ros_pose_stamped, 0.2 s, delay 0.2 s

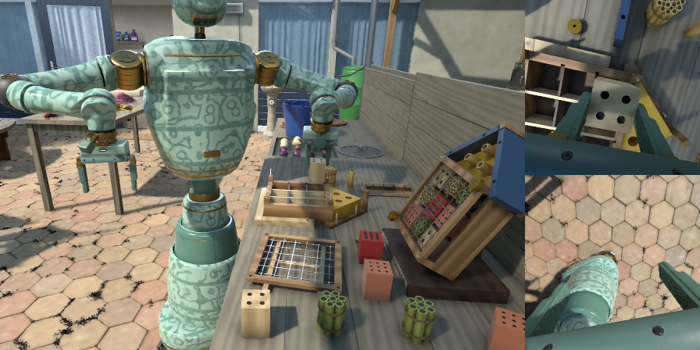R 346 -330 164, 0 0 -100, -20 -98 0, 110. L 326 320 155, -22 11 -97, 47 88 -1, 52. Base. Camera 1301 -296 514, -87 37 -34, 39 92 1
right_pose: {position: {x: 0.3462, y: -0.3304, z: 0.1638}, orientation: {x: 0.995, y: -0.103, z: -0.001, w: 0.002}}
right_gripper: {position: 0.1100}
left_pose: {position: {x: 0.3264, y: 0.3203, z: 0.1551}, orientation: {x: -0.243, y: -0.962, z: -0.026, w: 0.120}}
left_gripper: {position: 0.0522}
base: {forward: 0.0000, left: 0.0000, turn_left: 0.000}

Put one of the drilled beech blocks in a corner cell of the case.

right_pose: {position: {x: 0.3461, y: -0.3303, z: 0.1638}, orientation: {x: 0.995, y: -0.103, z: -0.001, w: 0.002}}
left_pose: {position: {x: 0.3260, y: 0.3195, z: 0.1322}, orientation: {x: -0.243, y: -0.963, z: -0.029, w: 0.118}}
left_gripper: {position: 0.0422}
base: {forward: 0.0000, left: 0.0002, turn_left: -0.001}
